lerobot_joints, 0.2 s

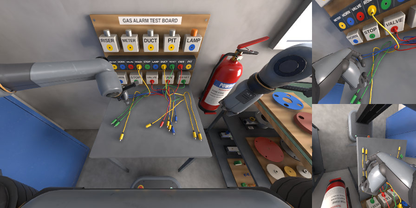R joints 102 120 -97 130 -72 71 70, 406 -308 955, 63 -29 -72, -44 63 -64, 7, tips 17 30 107, 25 62 109, 6 44 75, -13 40 67. L joints 83 78 -81 120 -117 71 -83, 512 159 852, 1 -17 -99, -90 -44 7, 7, tips 18 -30 108, 25 -63 109, 6 -44 75, -13 -40 67. Torso joints 530. Base. Head 0 50. Camera 127 0 1281, 65 0 -76, 0 -100 0
{"right_j1.pos": 102.4, "right_j2.pos": 120.0, "right_j3.pos": -97.0, "right_j4.pos": 130.2, "right_j5.pos": -72.4, "right_j6.pos": 71.5, "right_j7.pos": 70.0, "right_grip.pos": 7, "right_thumb_x.pos": 17.4, "right_thumb_y.pos": 30.0, "right_thumb_z.pos": 107.3, "right_index_x.pos": 25.4, "right_index_y.pos": 62.2, "right_index_z.pos": 108.6, "right_middle_x.pos": 5.6, "right_middle_y.pos": 43.8, "right_middle_z.pos": 74.9, "right_ring_x.pos": -13.1, "right_ring_y.pos": 40.3, "right_ring_z.pos": 66.5, "left_j1.pos": 82.6, "left_j2.pos": 78.1, "left_j3.pos": -81.4, "left_j4.pos": 120.2, "left_j5.pos": -117.5, "left_j6.pos": 70.7, "left_j7.pos": -83.1, "left_grip.pos": 7, "left_thumb_x.pos": 17.5, "left_thumb_y.pos": -30.1, "left_thumb_z.pos": 107.6, "left_index_x.pos": 25.4, "left_index_y.pos": -62.6, "left_index_z.pos": 109.2, "left_middle_x.pos": 5.6, "left_middle_y.pos": -44.0, "left_middle_z.pos": 75.0, "left_ring_x.pos": -13.1, "left_ring_y.pos": -40.4, "left_ring_z.pos": 66.6, "t1.pos": 530.0, "forward.pos": 0.0, "left.pos": 0.0, "turn_left.pos": 0.0, "pan.pos": -0.1, "tilt.pos": 49.8}

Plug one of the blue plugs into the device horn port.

{"right_j1.pos": 102.4, "right_j2.pos": 119.8, "right_j3.pos": -97.0, "right_j4.pos": 130.2, "right_j5.pos": -72.4, "right_j6.pos": 71.5, "right_j7.pos": 70.2, "right_grip.pos": 6, "right_thumb_x.pos": 17.5, "right_thumb_y.pos": 29.9, "right_thumb_z.pos": 107.4, "right_index_x.pos": 25.2, "right_index_y.pos": 62.5, "right_index_z.pos": 108.5, "right_middle_x.pos": 5.6, "right_middle_y.pos": 43.5, "right_middle_z.pos": 74.1, "right_ring_x.pos": -13.1, "right_ring_y.pos": 40.2, "right_ring_z.pos": 66.3, "left_j1.pos": 79.8, "left_j2.pos": 79.7, "left_j3.pos": -83.8, "left_j4.pos": 115.7, "left_j5.pos": -120.5, "left_j6.pos": 65.1, "left_j7.pos": -92.7, "left_grip.pos": 7, "left_thumb_x.pos": 17.2, "left_thumb_y.pos": -29.5, "left_thumb_z.pos": 107.5, "left_index_x.pos": 25.6, "left_index_y.pos": -63.1, "left_index_z.pos": 109.4, "left_middle_x.pos": 5.6, "left_middle_y.pos": -44.0, "left_middle_z.pos": 75.1, "left_ring_x.pos": -13.3, "left_ring_y.pos": -39.9, "left_ring_z.pos": 66.1, "t1.pos": 530.0, "forward.pos": 0.0, "left.pos": 0.0, "turn_left.pos": 0.0, "pan.pos": -0.1, "tilt.pos": 49.8}
